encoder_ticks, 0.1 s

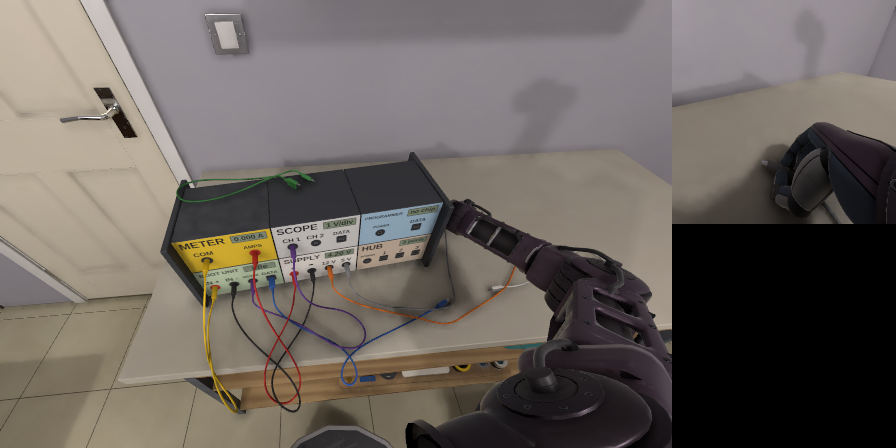R joints 29 63 -45 74 20 -43 123, 545 -510 801, 59 13 -80, 21 -98 0, 1, tips 14 29 90, 15 47 91, 5 36 57, -8 34 52, -17 33 47. Torso joints 642. Base. Head -22 47. Camera 124 -33 1363, 64 -25 -73, -37 -93 0
2379,2765,1542,2892,2278,1557,3445,1,14,29,90,15,47,91,5,36,57,-8,34,52,-17,33,47,642,0,0,2048,1801,2581

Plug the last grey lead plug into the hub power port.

2375,2772,1543,2902,2279,1554,3448,0,16,37,86,17,39,87,5,36,54,-8,34,50,-17,33,45,642,0,0,2048,1800,2581
